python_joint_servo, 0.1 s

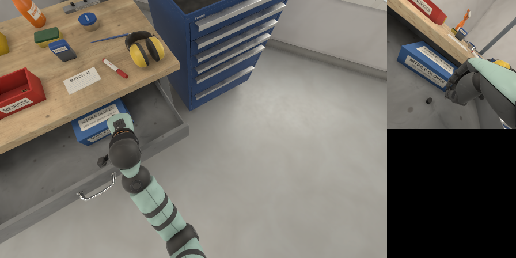R joints -23 14 116 13 -78 -11, 521 210 629, 24 8 -97, 91 33 26, 5, tips 14 34 124, 21 56 126, 5 53 125, -12 43 56, -28 40 51. Torso joints 143. Base. Head -11 69. Camera 255 -11 1193, 35 -7 -93, -20 -98 0
arm.servo_j([-0.407, 0.242, 2.025, 0.231, -1.356, -0.197])
arm.gripper.move(0.005)
arm.move_thumb(0.014, 0.034, 0.124)
arm.move_index(0.021, 0.056, 0.126)
arm.move_middle(0.005, 0.053, 0.125)
arm.move_ring(-0.012, 0.043, 0.056)
arm.move_little(-0.028, 0.040, 0.051)
torso.move(0.143)
base.move(0.000, 0.000, 0.000)
head.move(-0.200, 1.201)

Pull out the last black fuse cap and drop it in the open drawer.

arm.servo_j([-0.386, 0.227, 1.950, 0.124, -1.320, -0.102])
arm.gripper.move(0.000)
arm.move_thumb(0.016, 0.050, 0.118)
arm.move_index(0.020, 0.044, 0.122)
arm.move_middle(0.005, 0.046, 0.121)
